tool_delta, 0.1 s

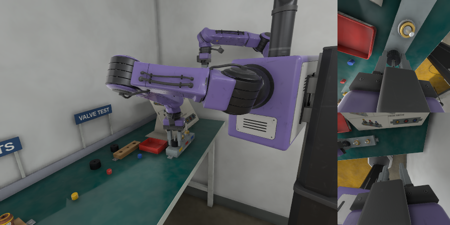R 209 71 994, 0 100 0, 41 0 91, 31. L 12 363 741, 0 100 0, 95 0 -30, 36. Base. Camera 419, -1 27 96, 100 5 0

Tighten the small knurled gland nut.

R500499500 L499499500500500572489
